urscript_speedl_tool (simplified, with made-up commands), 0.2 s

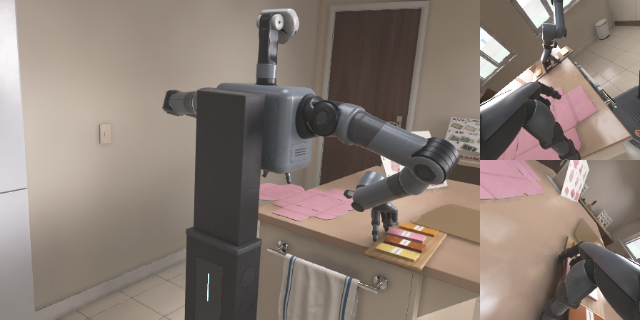R 521 542 1400, 13 99 -8, 68 -3 74, 71, tips 16 -13 122, 29 105 124, 6 44 75, -13 40 67. L 172 430 1665, -1 100 -1, -83 0 56, 71, tips 17 13 122, 29 -105 123, 6 -44 75, -13 -41 67. Base. Camera 557, 1 22 98, 100 -5 0

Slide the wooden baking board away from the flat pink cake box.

right: speedl(in_tool([-0.052, 0.003, 0.009, 0.00, 0.00, 0.00]), a=5)
right: rq_move(66)
right: set_thumb([0.007, 0.000, -0.001])
right: set_index([0.000, 0.000, 0.000])
right: set_middle([0.000, 0.000, 0.000])
right: set_ring([0.000, 0.000, 0.000])
left: speedl(in_tool([0.000, 0.000, 0.000, 0.00, 0.00, 0.00]), a=5)
left: rq_move(66)
left: set_thumb([0.000, 0.000, 0.000])
left: set_index([0.000, 0.000, 0.000])
left: set_middle([0.000, 0.000, 0.000])
left: set_ring([0.000, 0.000, 0.000])
set_base([0.000, 0.000, 0.00])
